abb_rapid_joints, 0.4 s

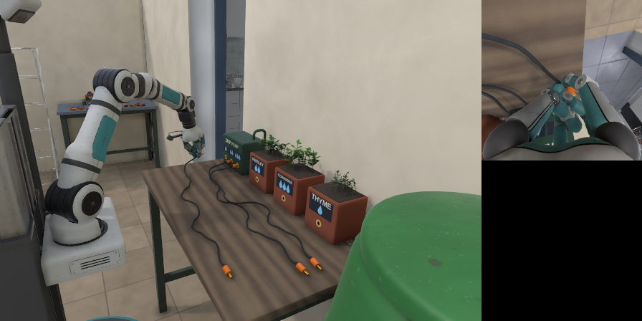R joints -40 28 84 -4 53 16, 569 412 861, 23 12 -97, 86 43 26, 22, tips 0 32 91, 10 -2 146, -8 -14 107, 2 -9 124, -10 -2 146. Torso joints 460. Base. Camera 95 -908 1338, 45 83 -34, 88 -47 2
MoveAbsJ [-40.2,27.8,84.2,-4.4,53.2,15.8], vmax, fine, tool0;
g_MoveTo 22.0;
Set_thumb [0.0,31.6,90.6];
Set_index [9.8,-2.0,146.2];
Set_middle [-7.7,-14.0,107.3];
Set_ring [2.0,-9.3,123.9];
Set_little [-9.8,-1.9,146.2];
Set_torso [459.7];
Set_base [0.0,0.0,0.0];

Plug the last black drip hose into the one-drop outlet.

MoveAbsJ [-39.2,33.8,75.9,-9.0,57.6,34.7], vmax, fine, tool0;
g_MoveTo 29.6;
Set_thumb [0.0,28.1,100.3];
Set_index [-1.8,-1.2,139.9];
Set_middle [-12.6,-16.7,93.2];
Set_ring [11.9,-16.4,107.1];
Set_little [0.6,-1.0,140.5];
